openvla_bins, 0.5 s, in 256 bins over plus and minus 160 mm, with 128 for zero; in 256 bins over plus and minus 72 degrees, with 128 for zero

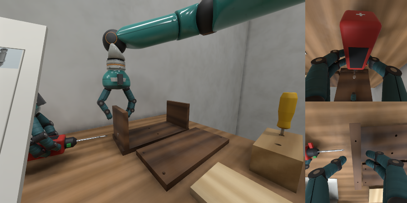R -120 43 360, 0 99 14, 83 -8 55, 44, tips 0 -31 145, 12 30 146, -12 30 146. L -267 113 272, 32 88 35, -56 -12 82, 35, tips 0 27 145, 12 -26 146, -12 -25 146. Base. Camera 210, 0 -99 -14

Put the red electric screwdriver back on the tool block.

128 124 127 128 128 128 89 128 128 128 128 128 128 128 128 128 126 112 124 129 130 128 42 128 128 129 128 128 128 128 129 127 128 128 128
